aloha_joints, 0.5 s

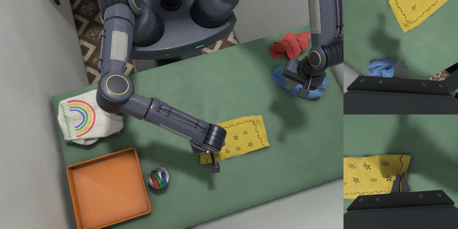R joints 10 75 49 70 -72 74 51, 571 -47 19, 0 0 -100, 0 -100 0, 2. L joints -14 26 -24 98 -11 56 -47, 464 281 162, -1 0 -100, -70 -71 1, 0. Torso joints 495. Base. Camera 653 -196 984, -24 7 -97, 29 96 0
[-0.236, 0.457, -0.424, 1.709, -0.197, 0.972, -0.815, 0.00, 0.172, 1.313, 0.852, 1.227, -1.263, 1.293, 0.896, 0.02, 0.495, 0.000, 0.000, 0.000]

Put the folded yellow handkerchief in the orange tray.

[-0.236, 0.457, -0.424, 1.708, -0.197, 0.972, -0.815, 0.04, 0.172, 1.301, 0.858, 1.231, -1.253, 1.297, 0.893, 0.59, 0.495, 0.000, 0.000, 0.000]
